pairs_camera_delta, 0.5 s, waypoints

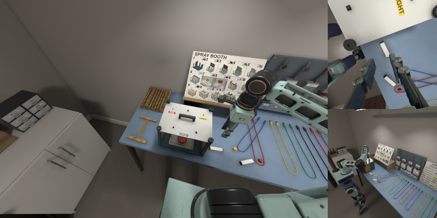R 300 104 578, -1 67 75, 34 -70 63, 36. Base. Head 15 49. Camera 727, 0 -66 -75

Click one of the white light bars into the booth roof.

position x=+24 y=+78 z=+85 rotation rx=+0.2 ry=-6.7 rz=-8.3 | base forward=+0 left=+0 turn_left=+0.0
